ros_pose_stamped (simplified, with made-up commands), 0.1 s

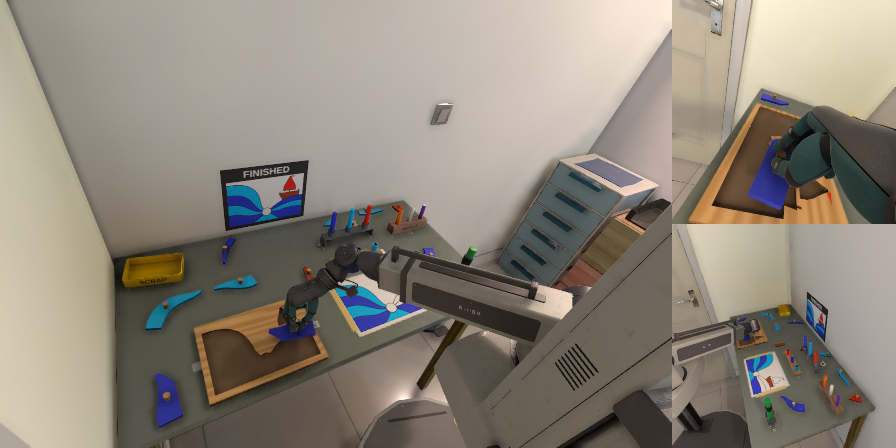R 294 519 75, -36 18 -92, -7 97 22, 6, tips 16 37 122, 23 59 122, 6 57 123, -8 29 68, -17 31 61. Base. Camera -215 612 851, 75 -22 -62, -18 -97 14
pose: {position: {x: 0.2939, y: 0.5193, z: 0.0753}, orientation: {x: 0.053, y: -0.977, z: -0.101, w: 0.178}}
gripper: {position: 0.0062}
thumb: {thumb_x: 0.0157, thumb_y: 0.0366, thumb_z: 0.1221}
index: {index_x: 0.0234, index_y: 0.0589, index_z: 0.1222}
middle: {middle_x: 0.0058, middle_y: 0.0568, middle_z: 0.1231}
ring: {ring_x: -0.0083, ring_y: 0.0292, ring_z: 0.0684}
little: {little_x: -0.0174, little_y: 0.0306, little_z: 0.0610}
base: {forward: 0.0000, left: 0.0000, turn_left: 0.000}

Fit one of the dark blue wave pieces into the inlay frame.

pose: {position: {x: 0.2619, y: 0.5149, z: 0.0702}, orientation: {x: 0.104, y: -0.972, z: -0.091, w: 0.187}}
gripper: {position: 0.0000}
thumb: {thumb_x: 0.0147, thumb_y: 0.0417, thumb_z: 0.1201}
index: {index_x: 0.0239, index_y: 0.0578, index_z: 0.1218}
middle: {middle_x: 0.0065, middle_y: 0.0531, middle_z: 0.1213}
ring: {ring_x: -0.0084, ring_y: 0.0293, ring_z: 0.0677}
little: {little_x: -0.0167, little_y: 0.0308, little_z: 0.0620}
base: {forward: 0.0001, left: -0.0001, turn_left: 0.000}
